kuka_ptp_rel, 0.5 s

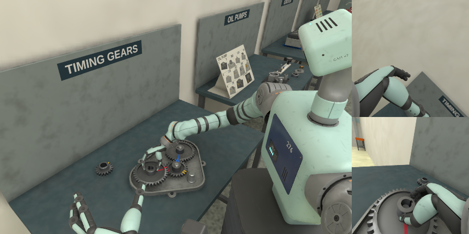R joints 8 46 -20 103 63 -48 53, 462 -244 56, 8 57 -82, 99 -11 3, 33, tips 12 17 104, 19 64 105, 4 63 105. L joints 23 94 -11 122 106 -4 87, 465 237 495, 25 -97 3, -97 -25 1, 81, tips 13 10 103, 18 -89 104, 3 -89 105. Torso joints 357. Camera 366 483 805, 0 -83 -55, -100 -1 2

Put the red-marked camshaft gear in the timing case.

R: PTP_REL {A1 -0.15, A2 -1.41, A3 -1.20, A4 -3.11, A5 -0.57, A6 2.92, A7 -3.24}
R: GRIP(18.9)
L: PTP_REL {A1 0.13, A2 0.07, A3 -0.18, A4 0.00, A5 -0.06, A6 0.09, A7 0.06}
